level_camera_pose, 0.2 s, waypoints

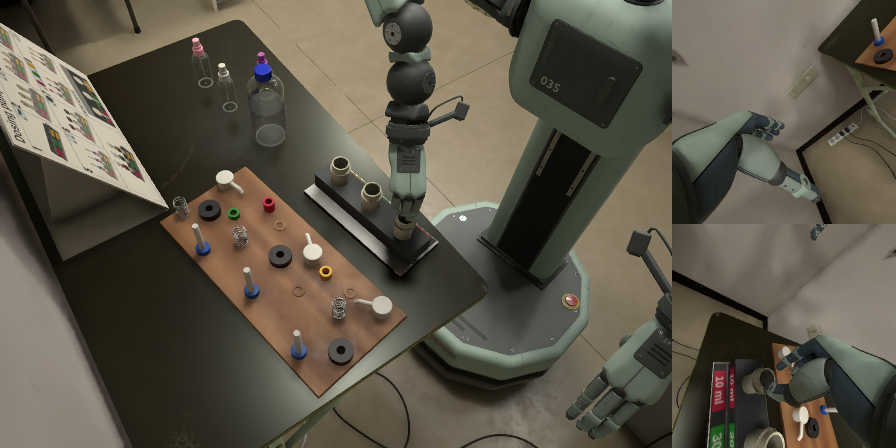R 127 709 513, 1 100 0, -3 0 -100, 12, tips 13 22 104, 13 56 106, 5 37 62, -8 34 55. L 310 612 193, 0 100 0, 73 0 69, 81, tips 13 10 103, 18 -89 104, 3 -89 105, -11 -90 102. Base. Camera 827, 1 83 56, 100 -1 0
R532677378501600500497500400012t500500500i500500500m500500500r500500500 L578653298500600500573500569081t500500500i500500500m500500500r500500500 B500500500

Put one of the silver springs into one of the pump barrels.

R532676378501600500497501400012i500500499r500500499
